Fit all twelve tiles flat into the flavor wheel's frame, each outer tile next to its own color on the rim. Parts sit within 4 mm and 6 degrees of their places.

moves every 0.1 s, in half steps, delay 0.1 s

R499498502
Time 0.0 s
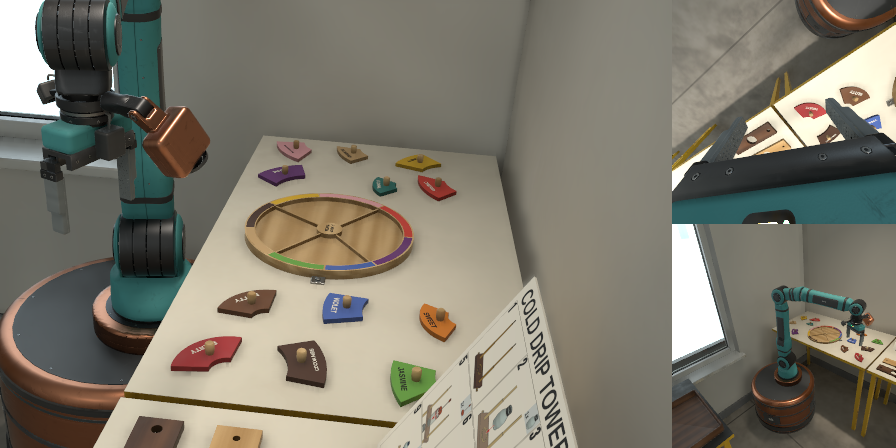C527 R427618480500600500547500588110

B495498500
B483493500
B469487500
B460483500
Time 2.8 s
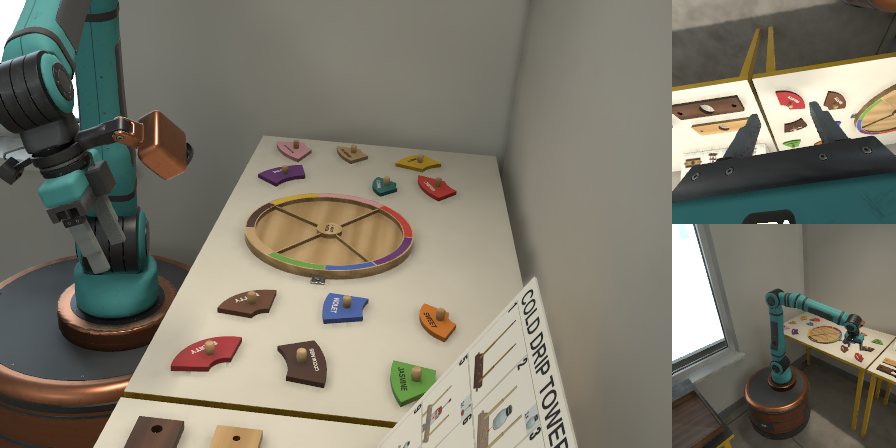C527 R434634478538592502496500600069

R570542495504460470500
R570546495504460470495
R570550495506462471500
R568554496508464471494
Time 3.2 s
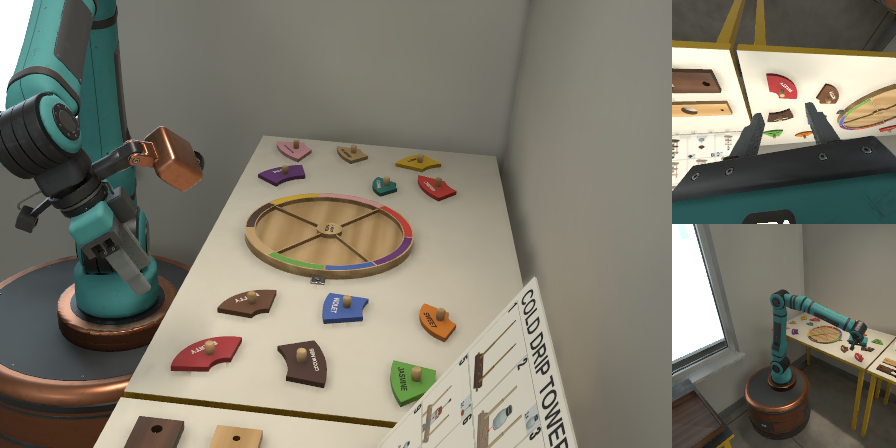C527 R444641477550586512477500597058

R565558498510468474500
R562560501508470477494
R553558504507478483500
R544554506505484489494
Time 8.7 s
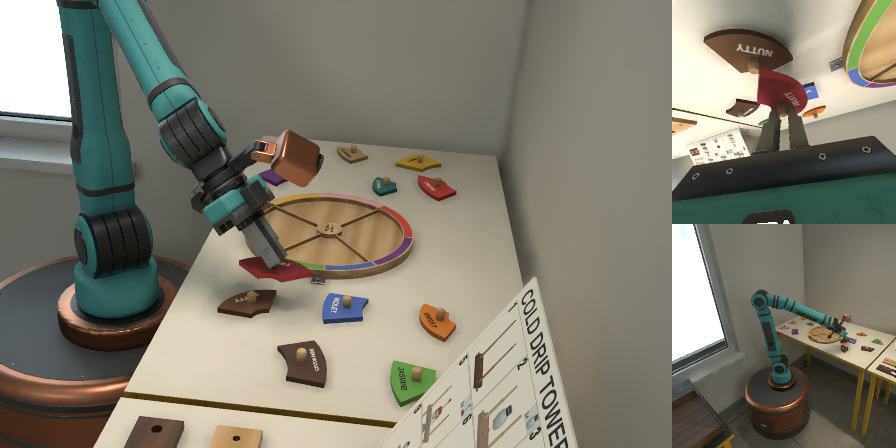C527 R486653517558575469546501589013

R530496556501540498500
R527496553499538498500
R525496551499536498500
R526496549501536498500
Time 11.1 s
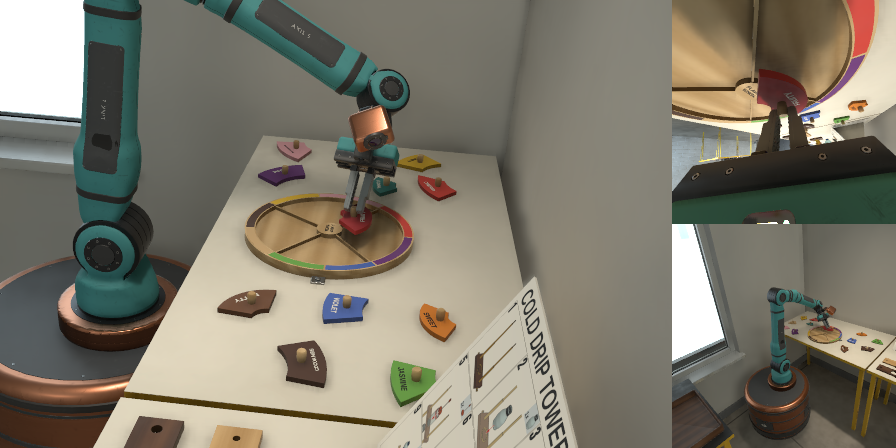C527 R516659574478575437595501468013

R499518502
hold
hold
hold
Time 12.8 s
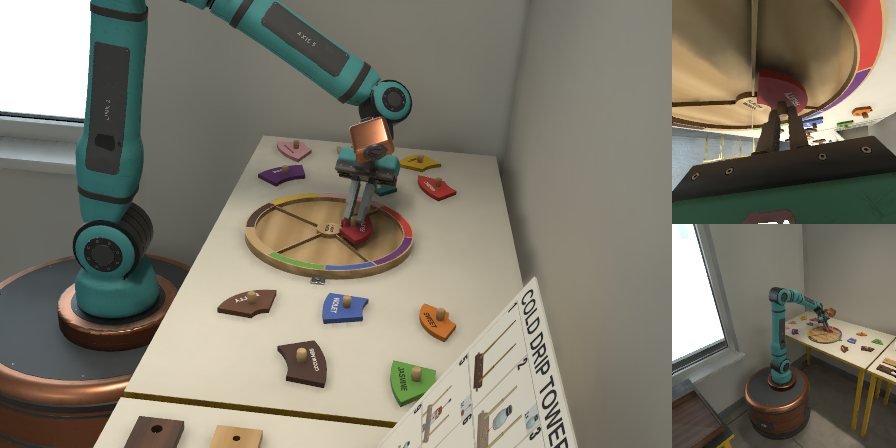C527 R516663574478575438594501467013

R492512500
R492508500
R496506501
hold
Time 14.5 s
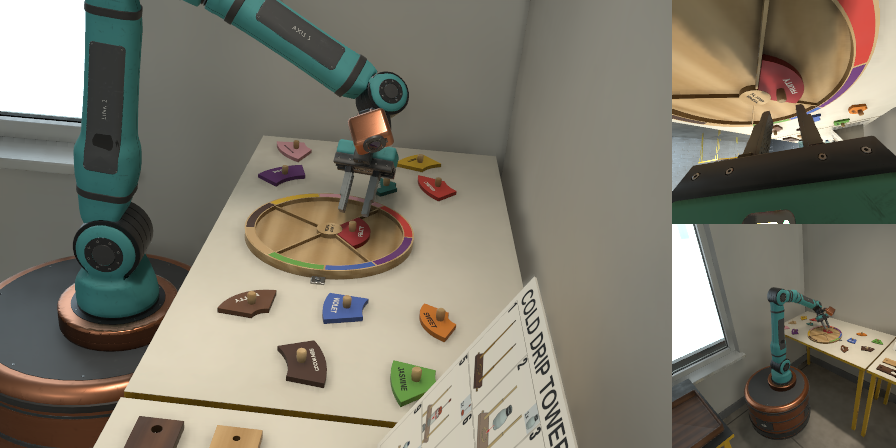C527 R516658577481575437596500471034

R525464594500458500500
R527478603500454500500
R528486608500452500500
R527494610501450498500
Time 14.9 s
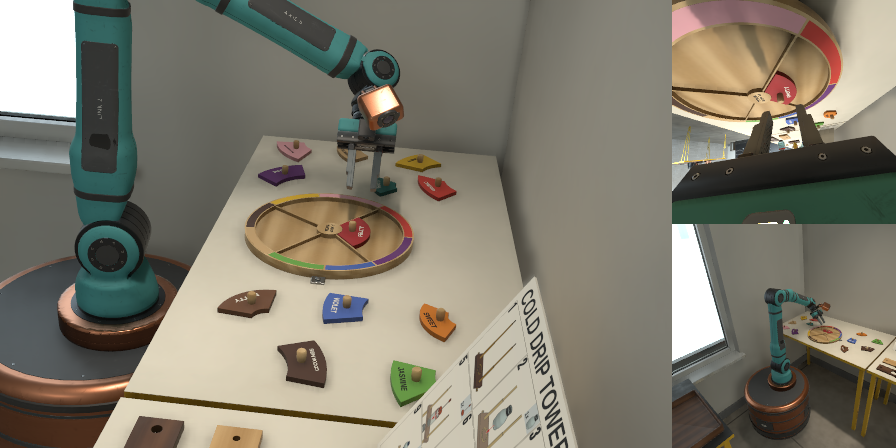C527 R520653591495575434600501493034

R529498610501450498500
R527498610502450499500
R527498610502450501500
R527498610502452499500
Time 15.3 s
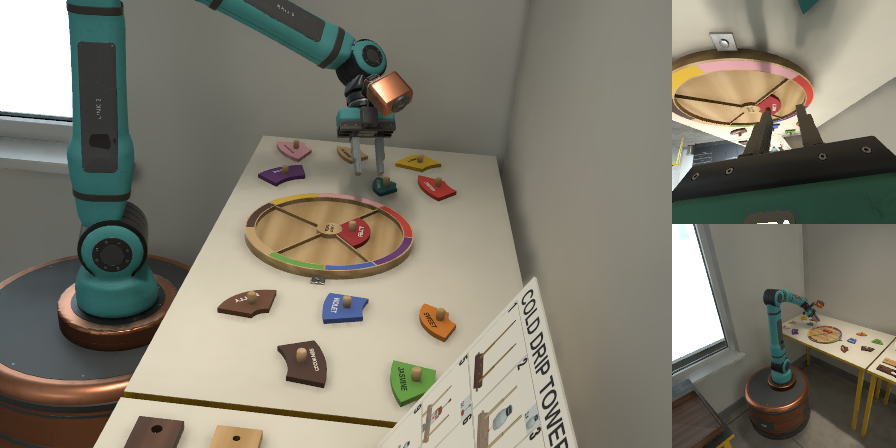C527 R526653611515575435597501523034

R528502608502452499500
R527504603502454499500
R523506594502458501500
R520510585500462500500
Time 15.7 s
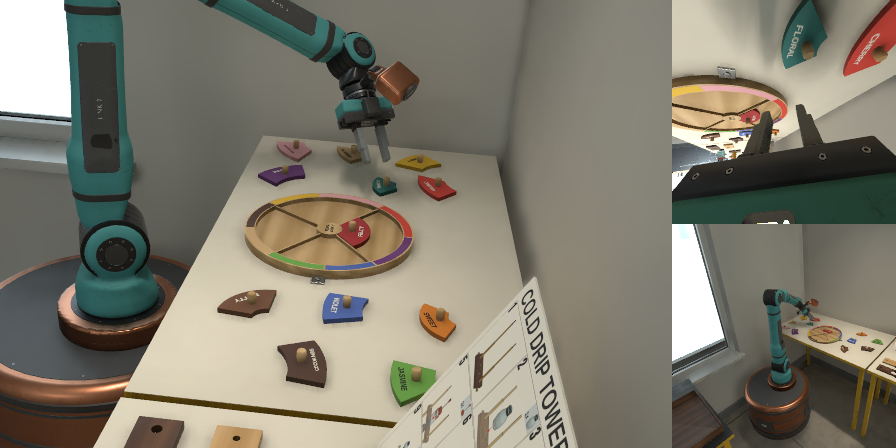C527 R530653627530575441589500546034

R517516571500468500500
R515520558502474499500
R511522541502480499500
R505520526
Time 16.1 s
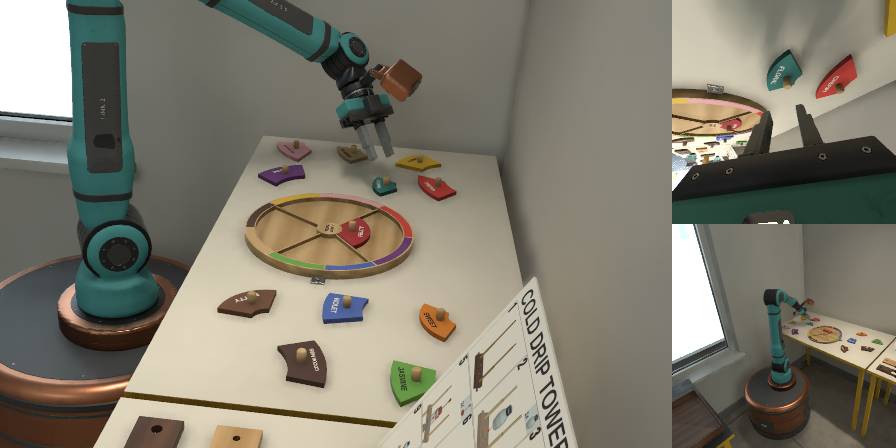C527 R533656636538575446581501558034

R502516515
R500510508500496500500
hold
hold
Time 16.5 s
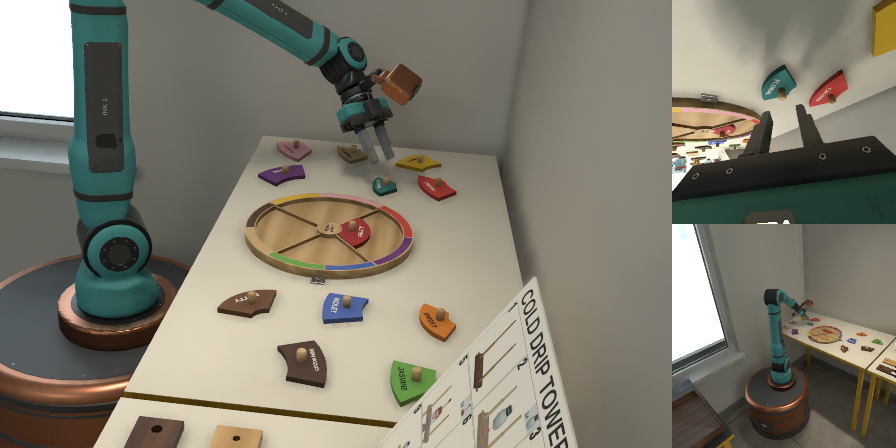C527 R533659639541575448579500562034

hold
R502510492
R506520485
R512532480
R514538479
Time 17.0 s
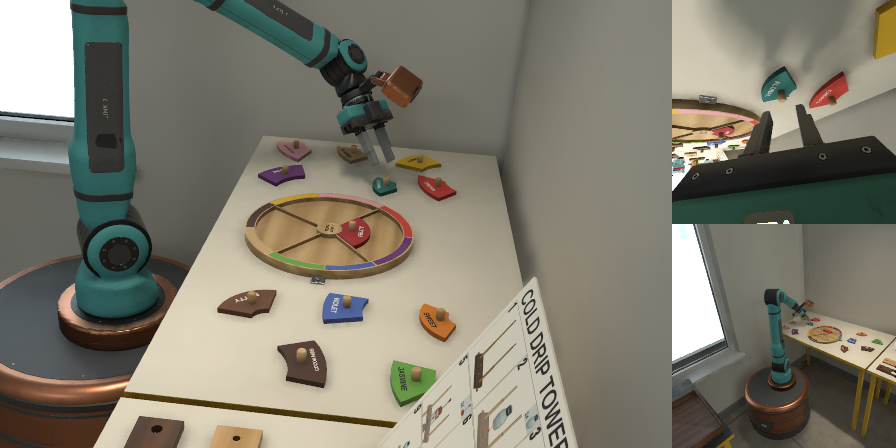C527 R534660638541575448578500562034

R514536481
R511532482502500499500
R508522486
R505514489
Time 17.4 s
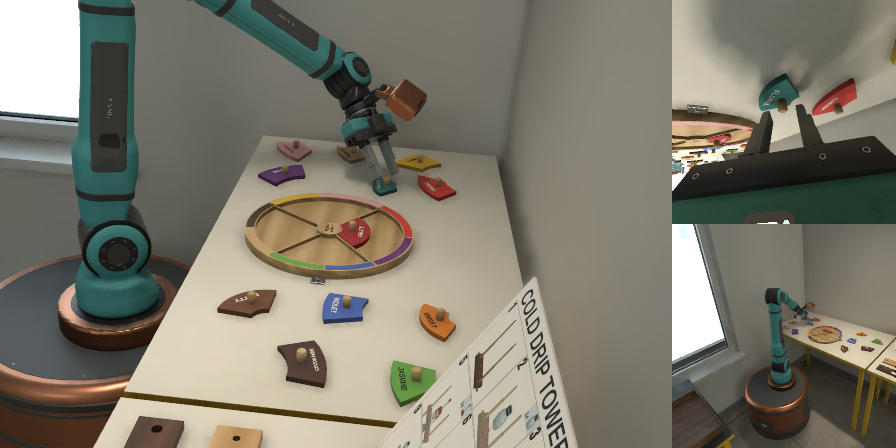C527 R536666635541575448578500562034

R502508494500500500500
hold
hold
R498498499500500500466
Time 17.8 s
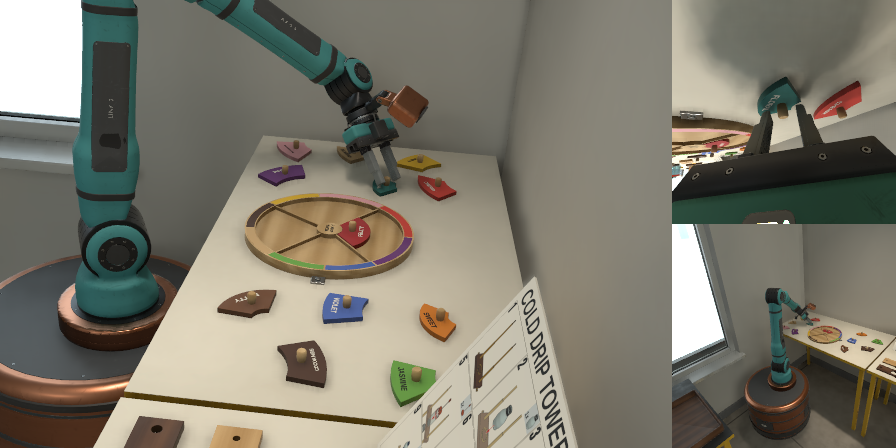C527 R537668634541576449578500562034

hold
hold
hold
hold
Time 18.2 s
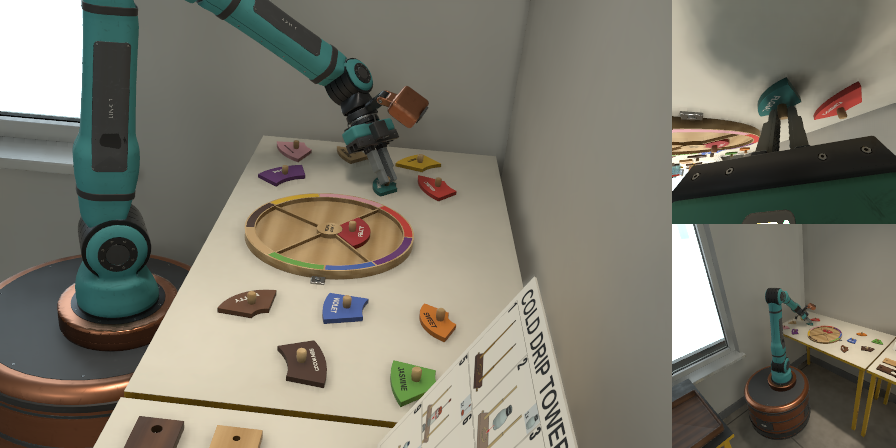C527 R537668634541576449578500562013

hold
R498484499
R497468497
R494446490500494500500
R489430478500488500500
R480428459500476500500
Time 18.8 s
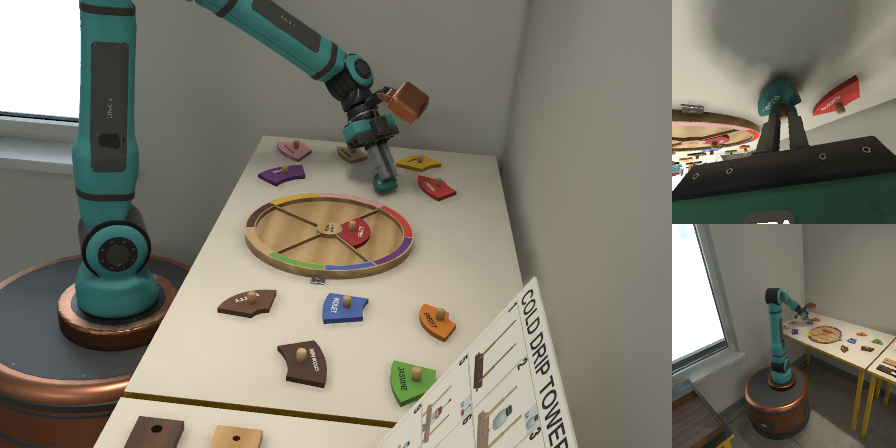C527 R537665634541576449578500563013

R471436440501464498500
R465452426501454498500
R461468418501450498500
R459482416499448498500
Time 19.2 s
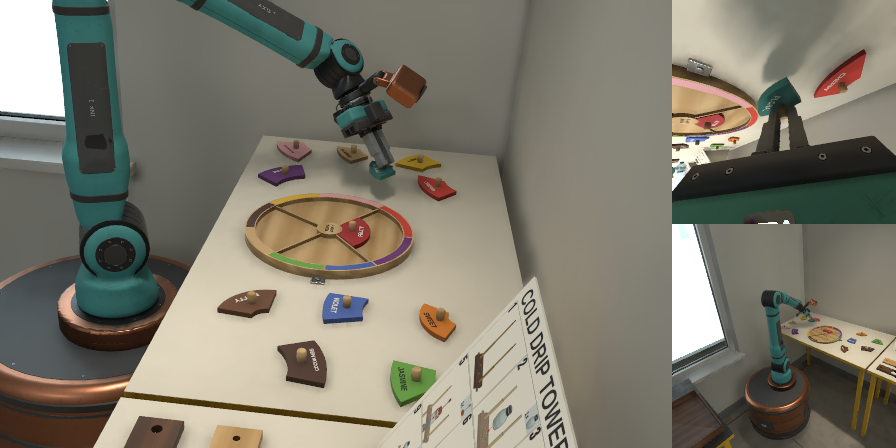C527 R534655626549576457566500575013

R461492418499448498500
R462496423501452498500
R464496428500454500500
R467496433500458500500
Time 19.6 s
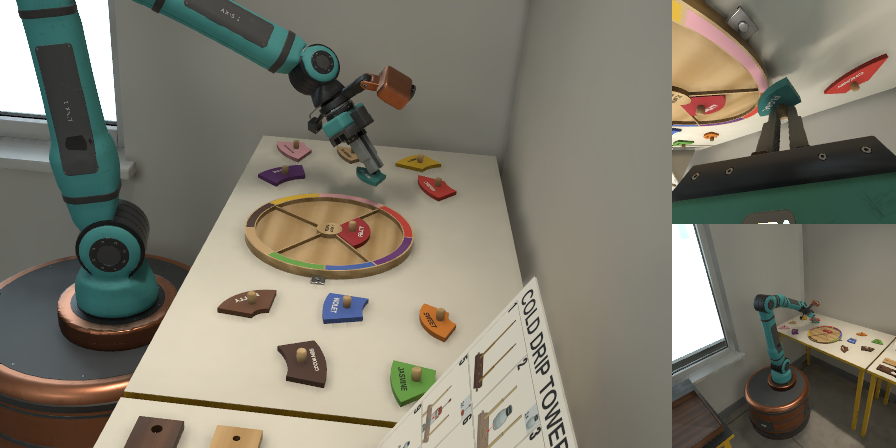C527 R527654612560576474540499592013

R470496437498462499500
R473496440499464498500
R472496444498466499500
R474496445498466499500
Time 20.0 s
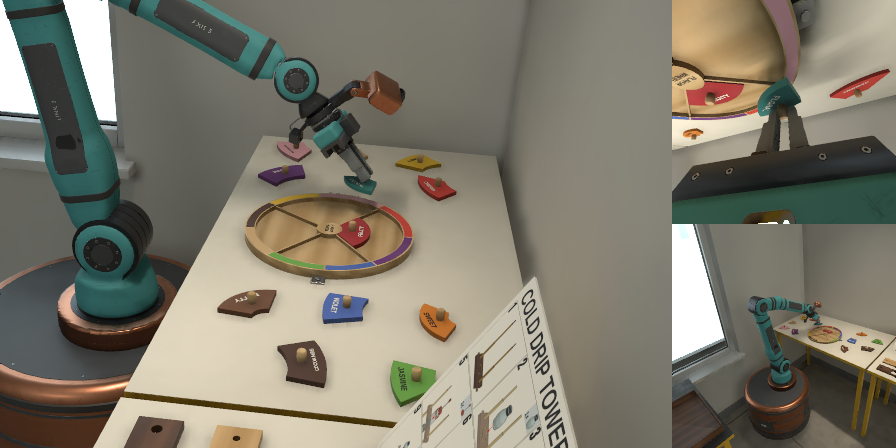C527 R523654603563576486522499597013

R474496445498466499500
R473496442500464500500
R470496437500460500500
R467496433500456500500
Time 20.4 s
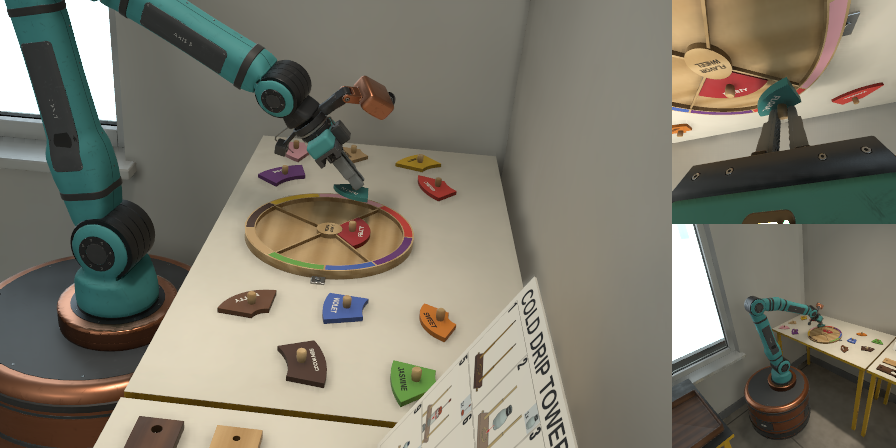C527 R519654594565576497504500600013

R465496426501452498500
R463498423501450498500
R462502421501448498500
R463508423499450498500
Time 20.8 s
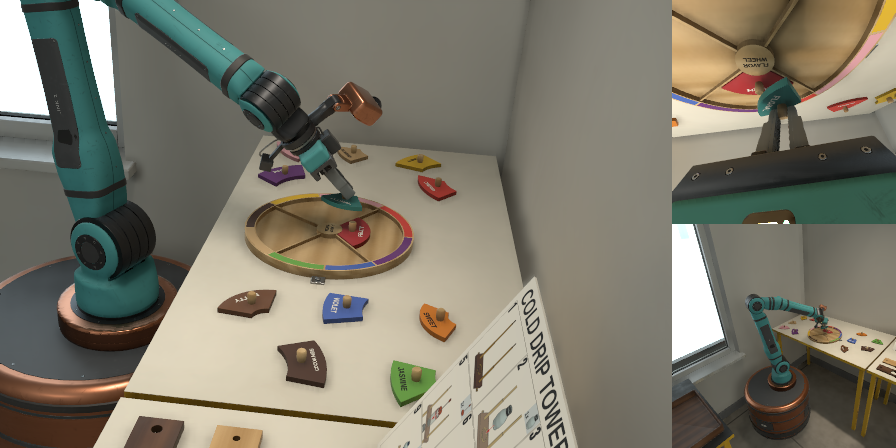C527 R514653583564576514480499598013

R464514430498454499500
R469524439500462500500
R475536456499470502500
R484542468499480502500
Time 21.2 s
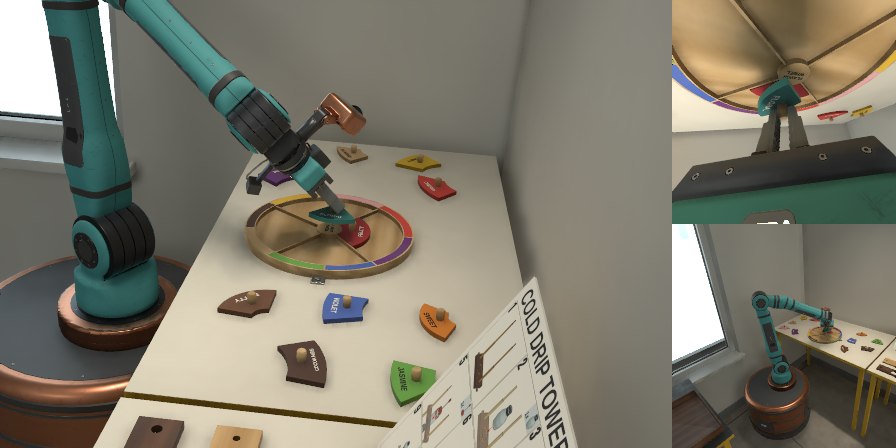C527 R508655571559575529456500590013

R490538483
R494530492
R496518499500498500500
R498510501
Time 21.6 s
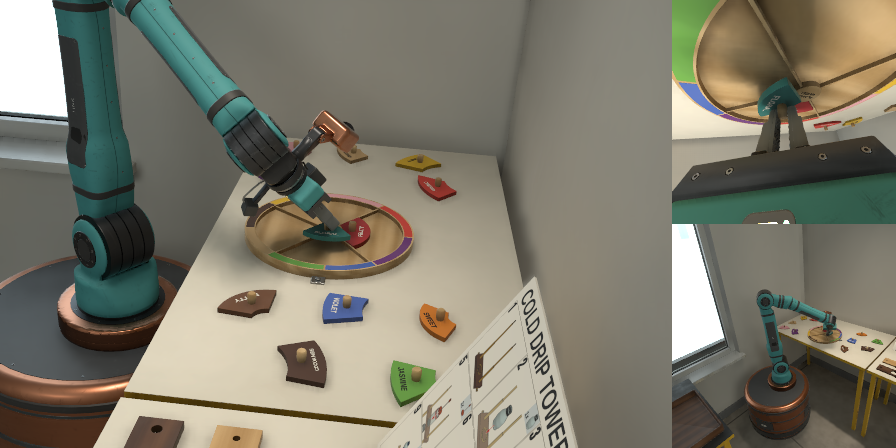C527 R506662567556576534448500586013

hold
hold
hold
hold
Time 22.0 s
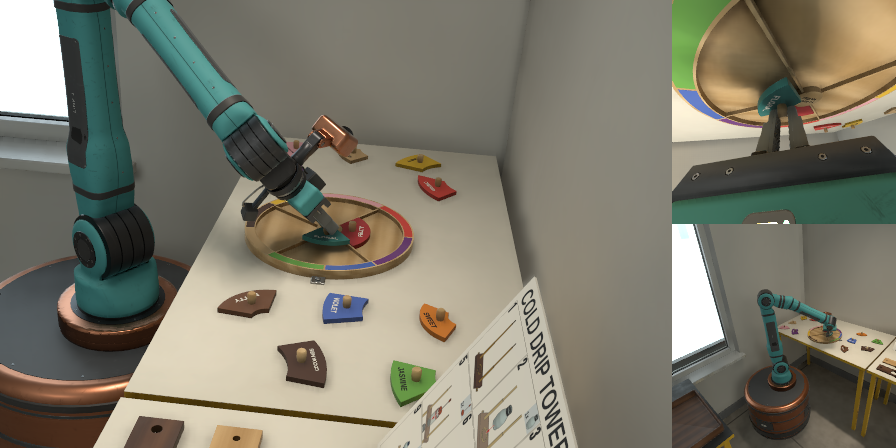C527 R506663567556576534448500585013

hold
hold
R499498502
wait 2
R499500502500498500500
R499504502
R499508502
R499512502
R498512506
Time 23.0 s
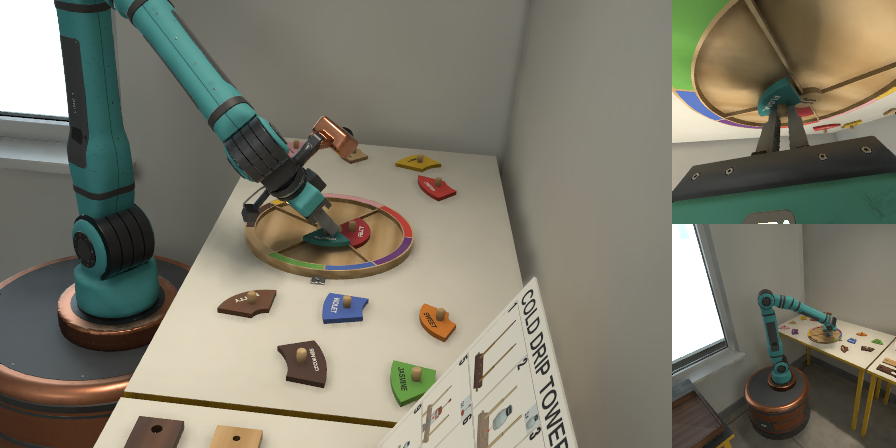C527 R506664567555576535447499585013

R498512508
R498508506
R499506504
hold
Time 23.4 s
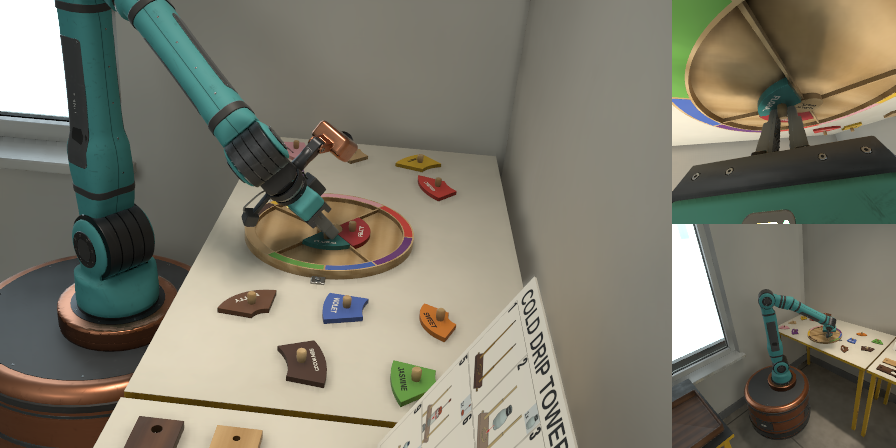C527 R506666568555576535447500585013

hold
hold
R499500502500500500522
hold
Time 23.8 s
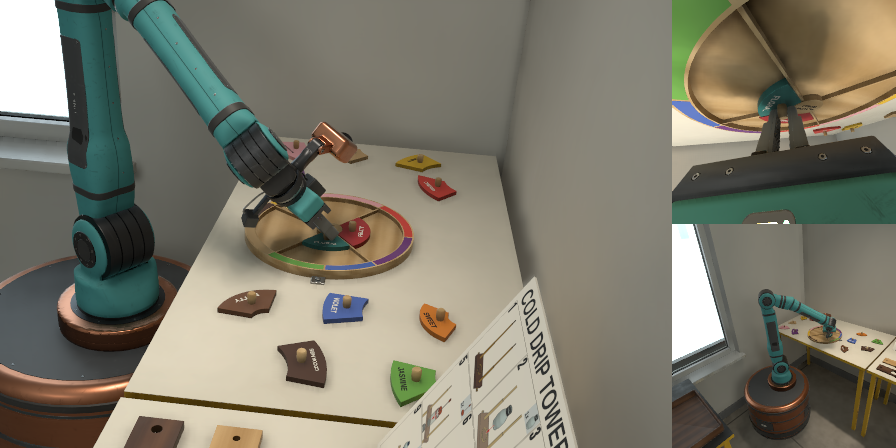C527 R506666568555575535447500585013

hold
hold
R498490499
R498476499
R504456507500496500500
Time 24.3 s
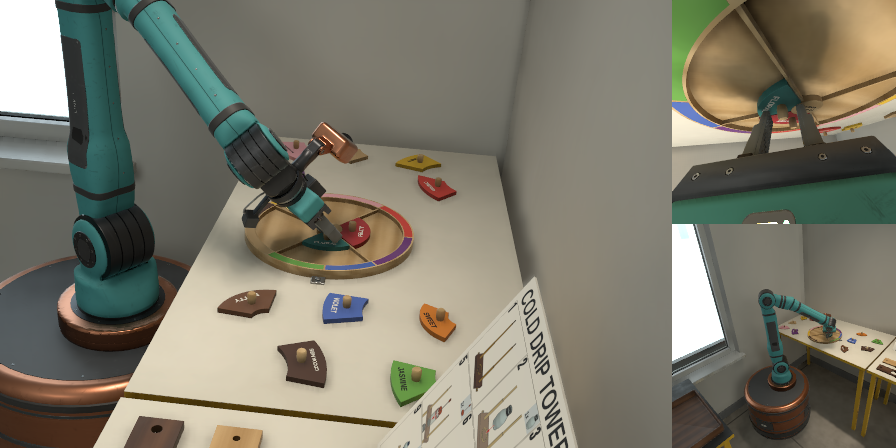C527 R506667568555576535447499585035

R515440521500492500500
R534434543500484500500
R558440568501474498500
R576452592501464498500
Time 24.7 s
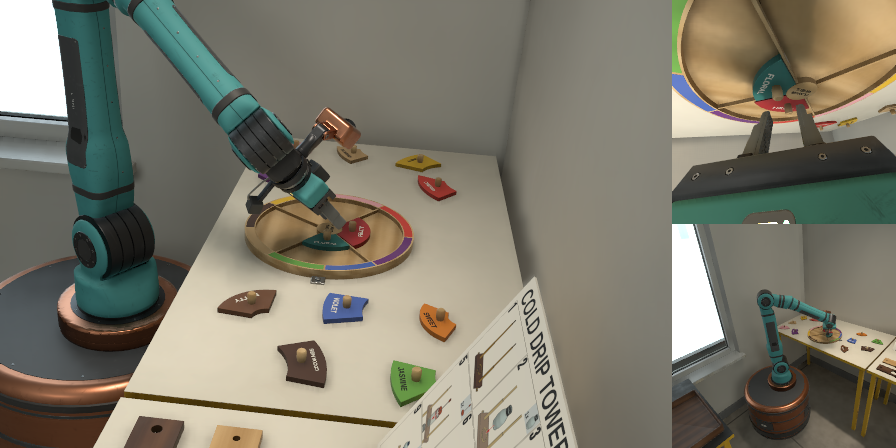C527 R508659570554576537444499583035

R587468605501458498500
R591480613501456498500
R595490614501456498500
R596494616502454499500
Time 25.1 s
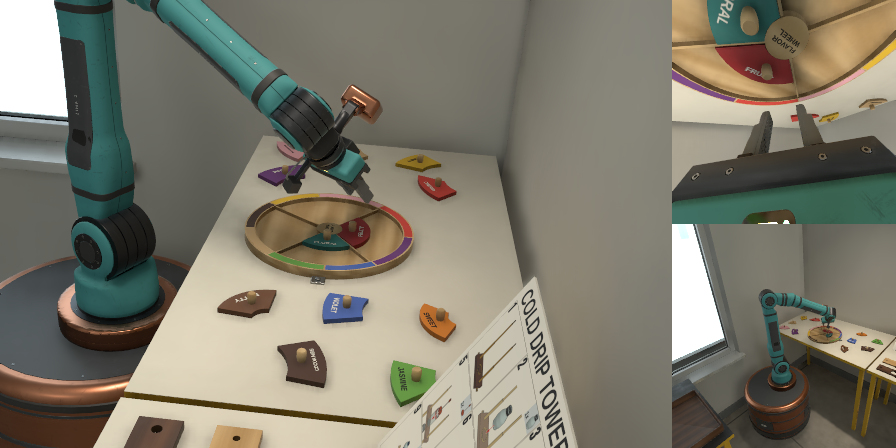C527 R521653585546576547429500570035

R596498616502454499500
R596498616502454499500
R597498614502454499500
R595498614502456499500
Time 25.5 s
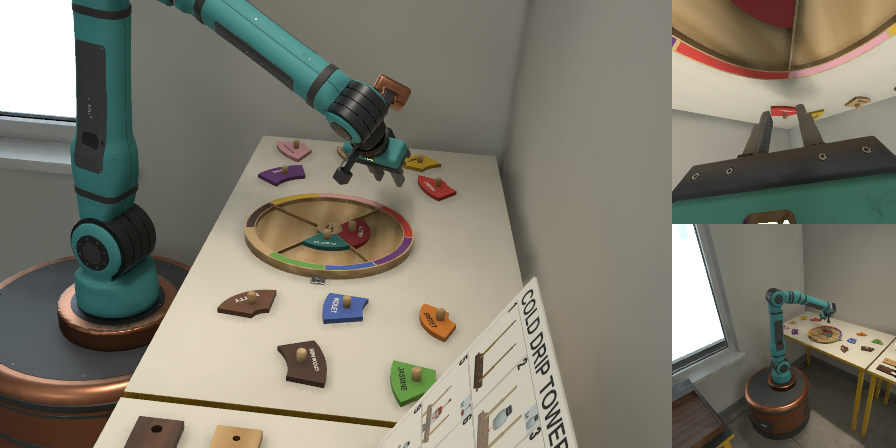C527 R536653603533575557414500550035

R591502611502456499500
R585504603502458499500
R577508595502462499500
R566512581502468499500
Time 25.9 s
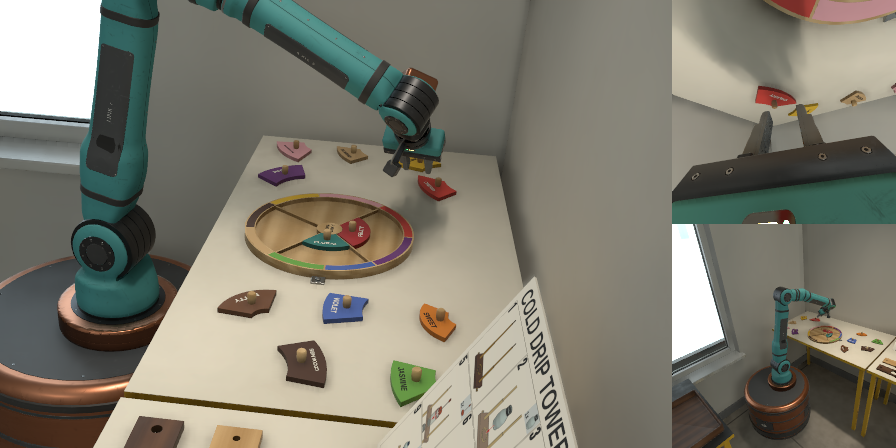C527 R551653620519575563404500529035

R556516568502474499500
R542520549502480499500
R528522533
R515520519502492501500
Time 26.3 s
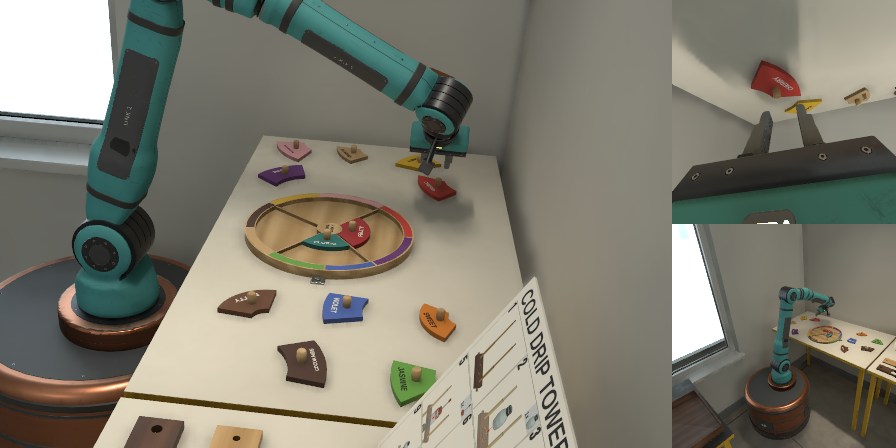C527 R561656632509575566401500513035

R506512510
R501506504
hold
hold
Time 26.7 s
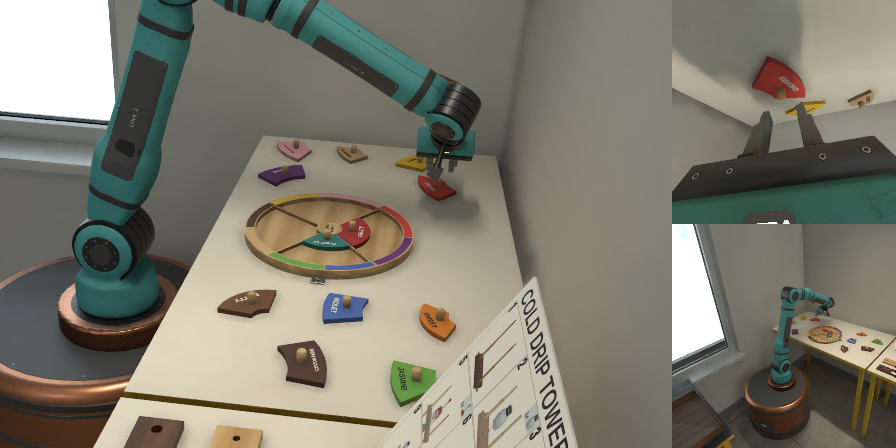C527 R563659634506574567400500510035

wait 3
R499496498
R497496497
hold
hold
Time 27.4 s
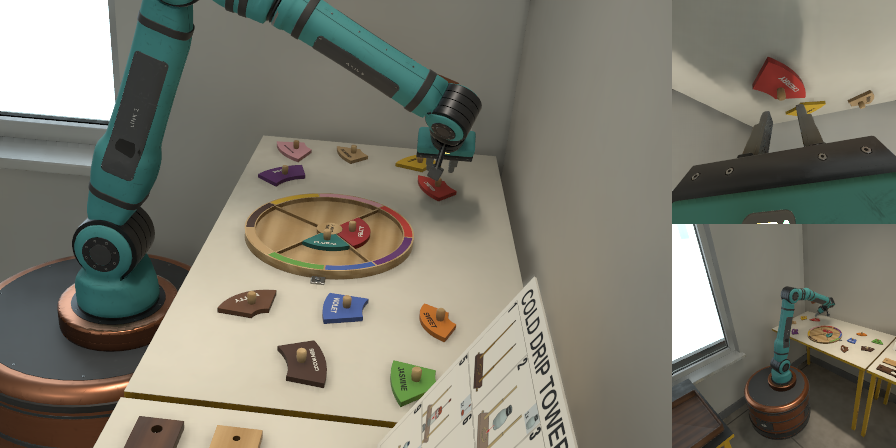C527 R563659634506574567400500509035

hold
R498508506
R501520513
R500532521
R502538523
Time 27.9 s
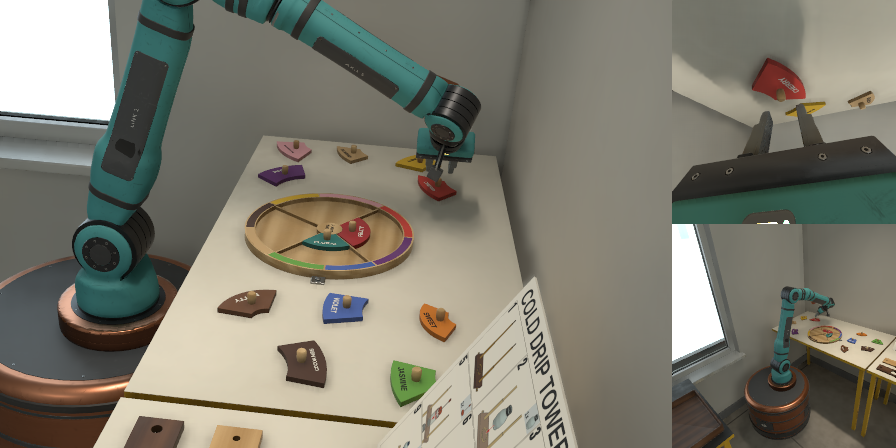C527 R563660635506574567400500509035

R500536523499500498500
R501530519
R500522515
R499514510
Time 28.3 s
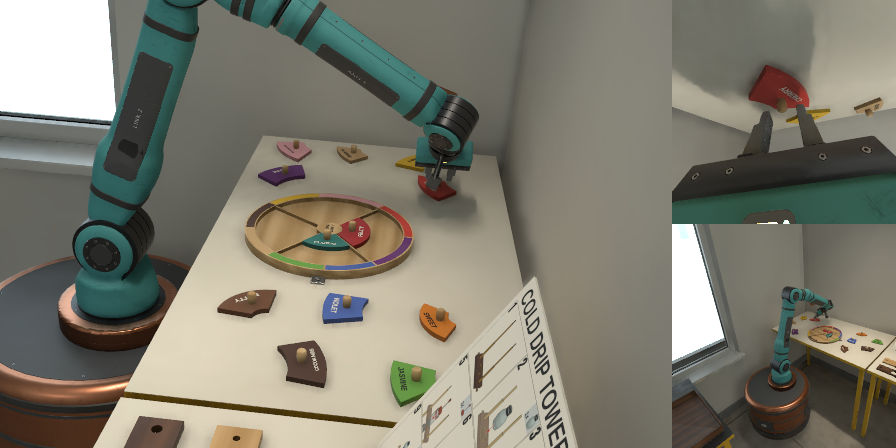C527 R564666638507574566400500509035

hold
hold
hold
R498498499500500500466
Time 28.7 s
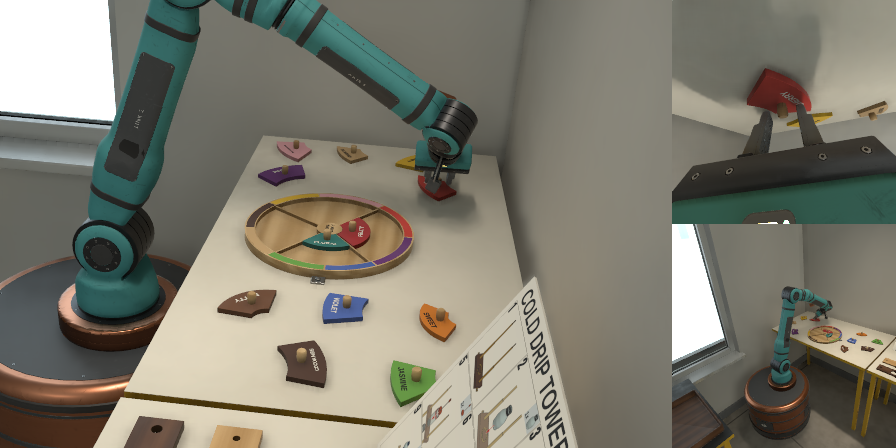C527 R564668640507575566400501509035

hold
hold
hold
hold
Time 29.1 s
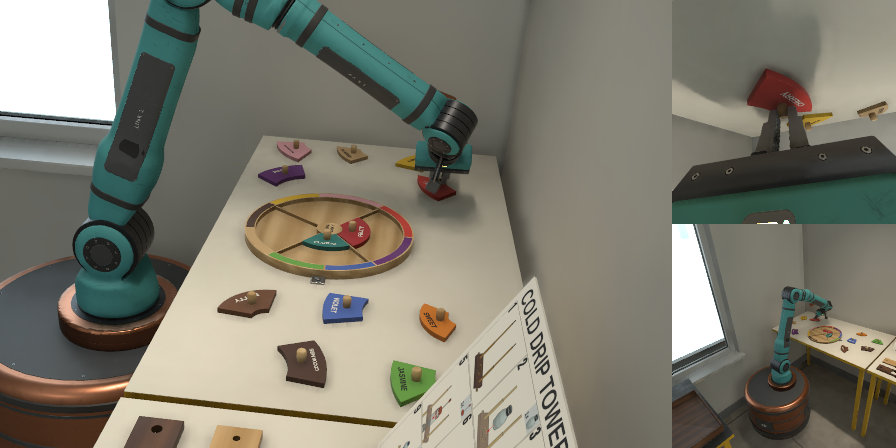C527 R564668640507575566400501509013

hold
R498484499
R498468499500502500500
R495444496500506500500
R492426492500514500500
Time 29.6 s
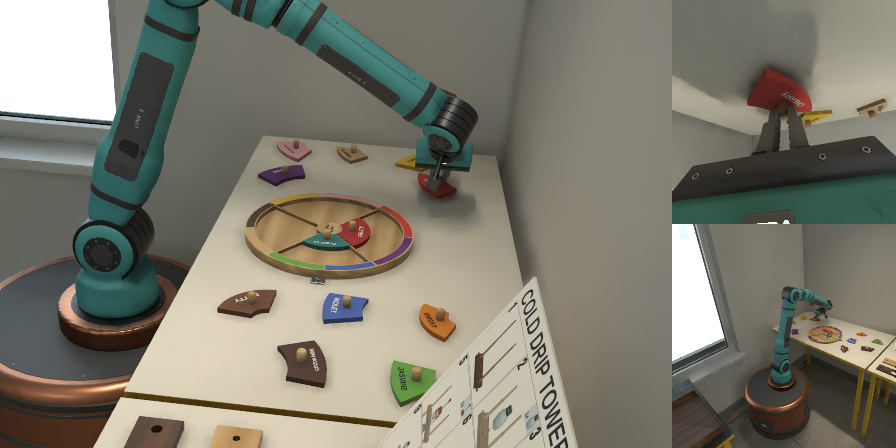C527 R564666640507575566400500510012

R488424484502526499500
R484434477502538499500
R481456470502548499500
R482472468501552498500
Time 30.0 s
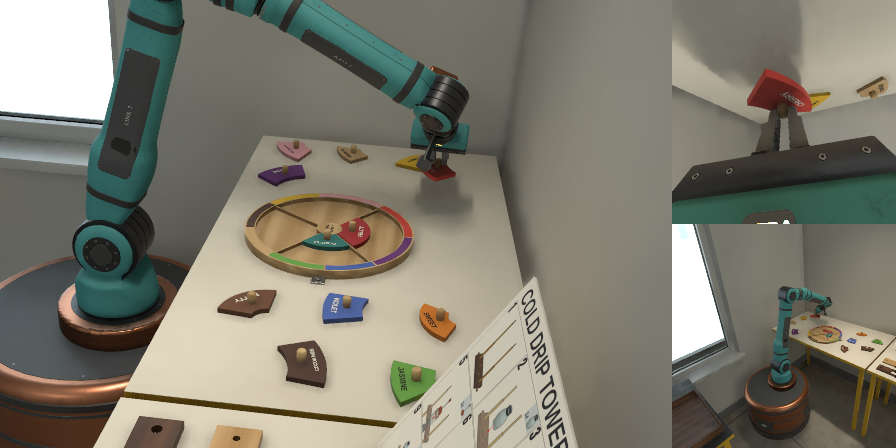C527 R562655637516574565403500524013

R481486465501554498500
R480492467501554498500
R481496465501554496500
R479496465499554496500
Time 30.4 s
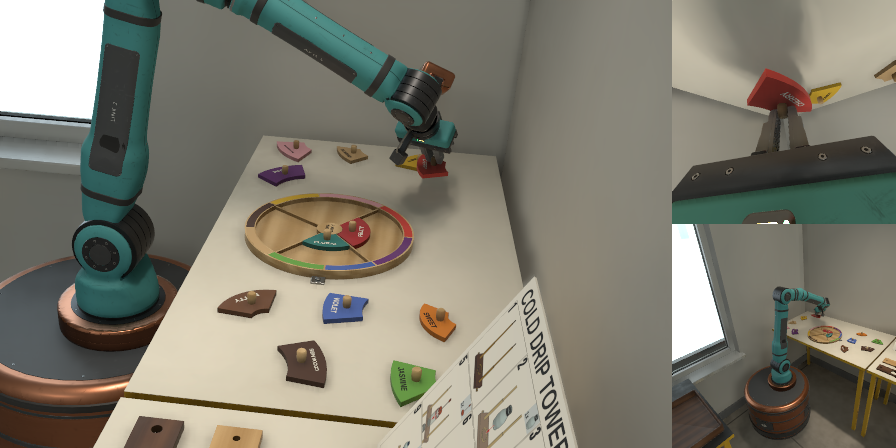C527 R560653632535574558414501551013

R479496465499554498500
R479496465499554498500
R479496465499554498500
R479496465499554498500
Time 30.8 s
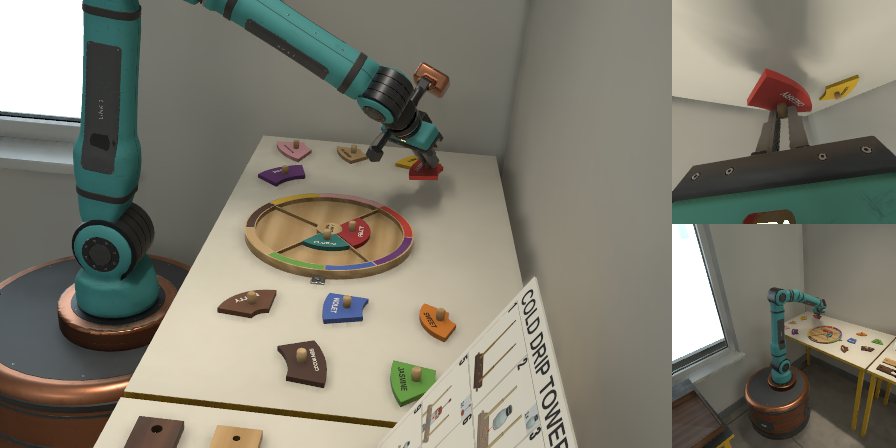C527 R557653627551573545432502574013

R479498465501554498500
R479496465499554498500
R479498465499554498500
R479496465499552498500
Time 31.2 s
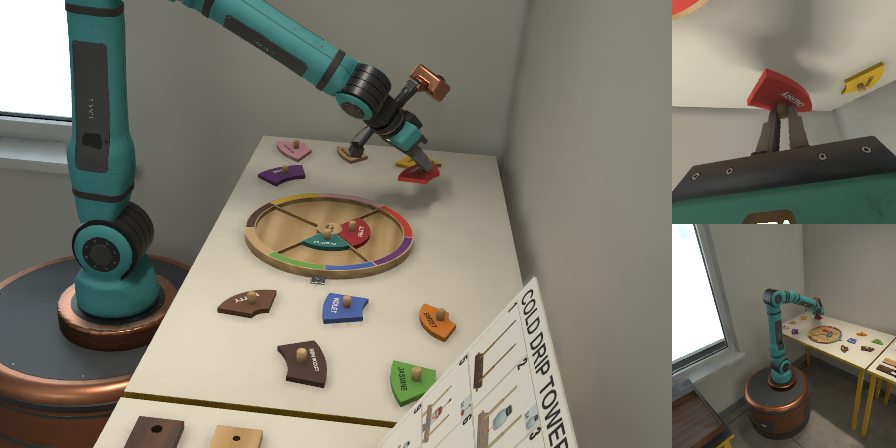C527 R554653621562573528457502590013

R478496467499552498500
R478496467499550498500
R480496469499548498500
R481496470499546498500
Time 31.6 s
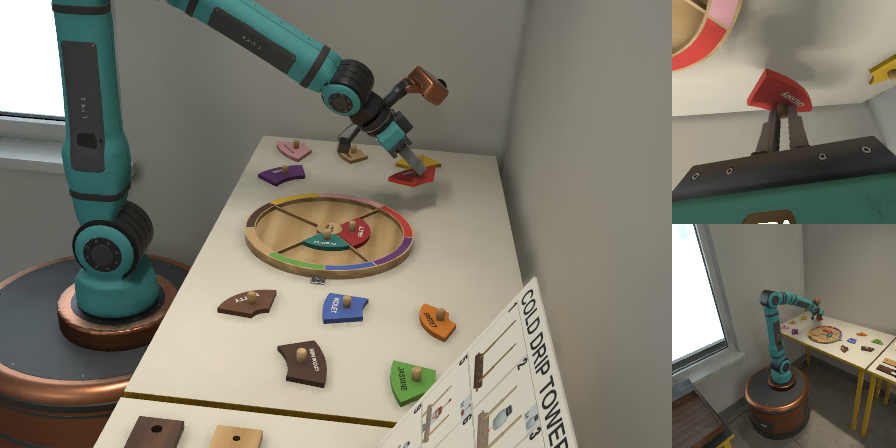C527 R550653615569572507487503599013

R481496472501544498500
R483496472501544498500
R481498472499544498500
R481496470499546498500
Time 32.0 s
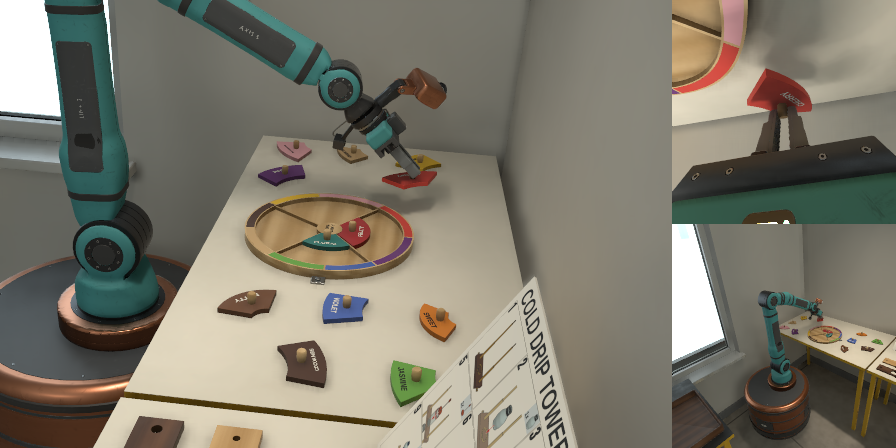C527 R548653612569572493507503600013

R480496467499550498500
R480494467499552498500
R479494465498554499500
R477494464496554499500
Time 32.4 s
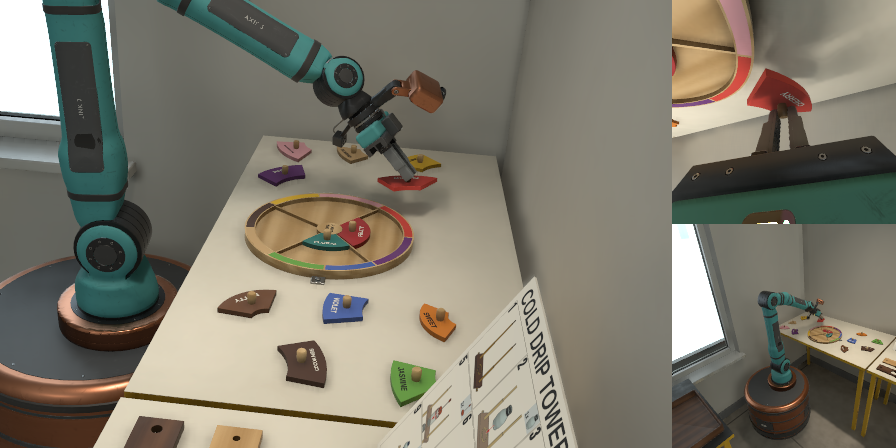C527 R545653606564572472537503593013

R477496464496554499500
R477496464496554499500
R477496464498556499500
R475496464498556499500
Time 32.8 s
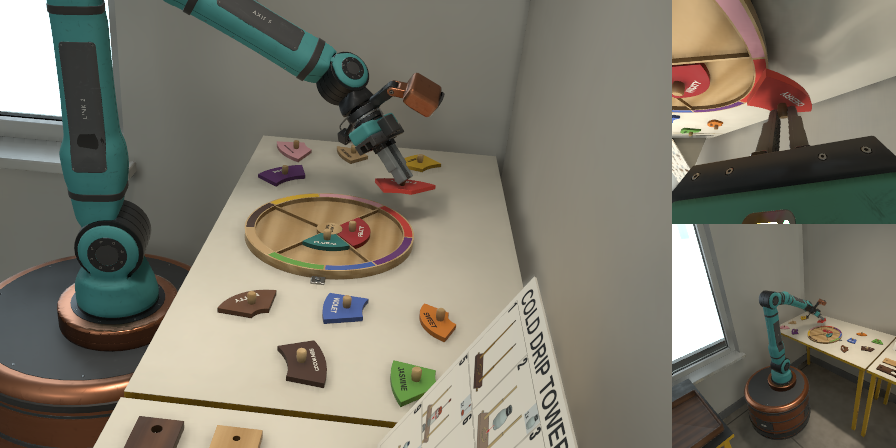C527 R541653601553571454562504578013

R474498466498556499500
R474498466498554499500
R474498468498554499500
R474498468498554499500
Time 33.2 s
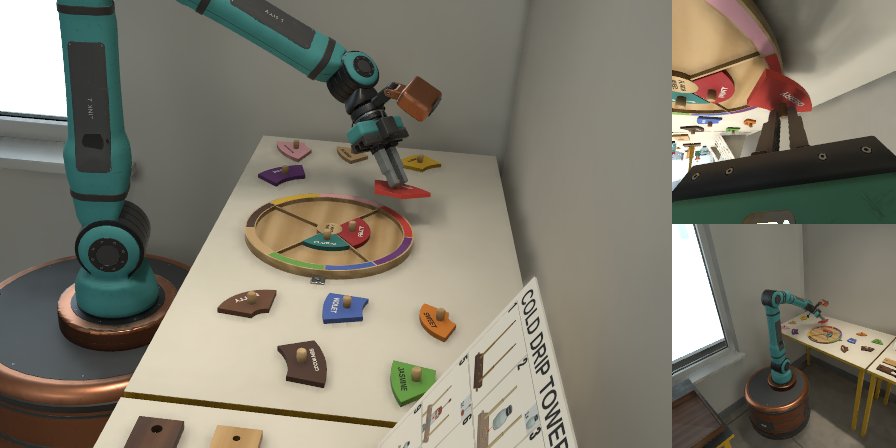C527 R538653596540571441580504560013

R474498468498554501500
R474498468498554501500
R476498468499554502500
R474500468499552502500
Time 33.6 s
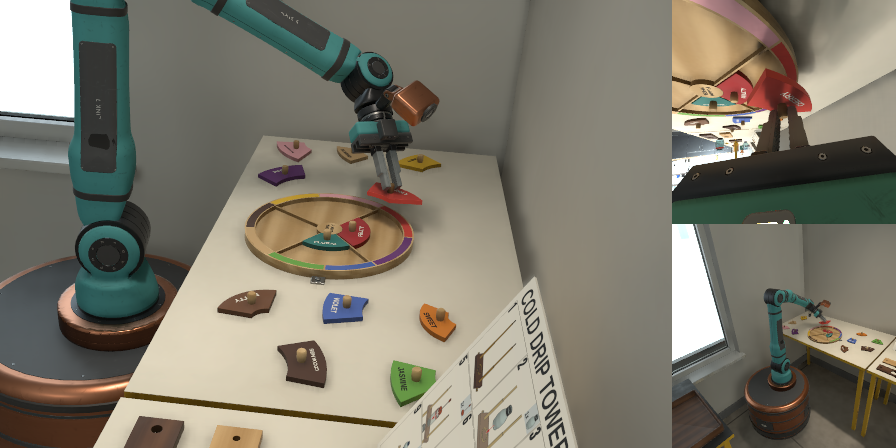C527 R534653591521570432594505534013

R475506470499550502500
R477512473498546501500
R482522476498538501500
R485530481499530502500
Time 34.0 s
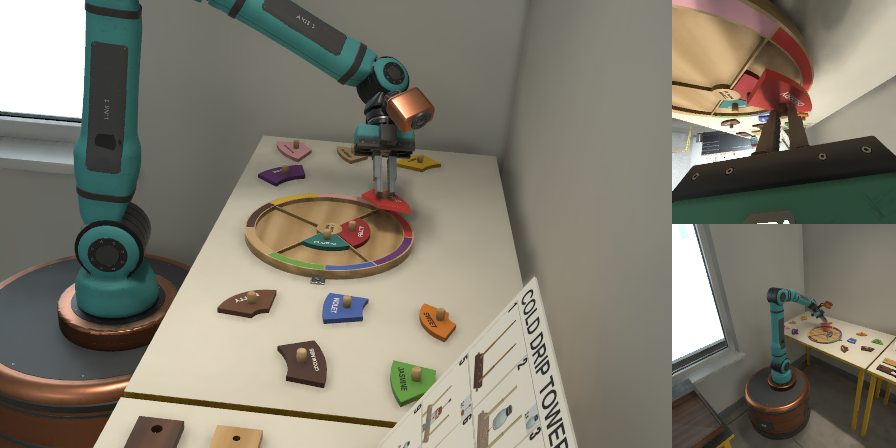C527 R531655586500570428600505505013

R489536487499520502500
R491534493500512500500
R495526496
R496516499
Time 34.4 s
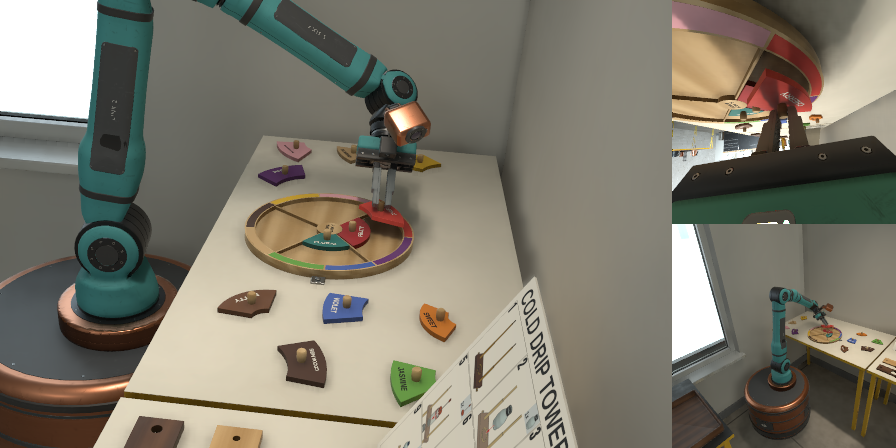C527 R529660584493570428600506496012

R498508499
hold
hold
hold
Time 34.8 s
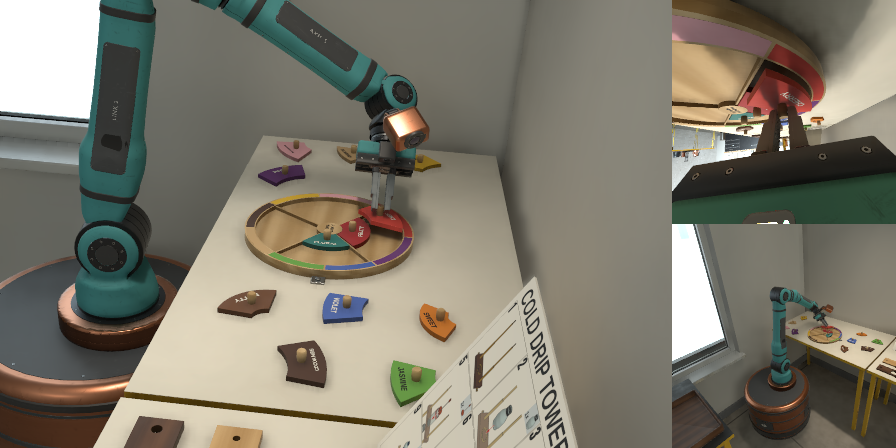C527 R529662584493570429600506496012

R500504500
R500512500
R501512504
R502508509
R500504508
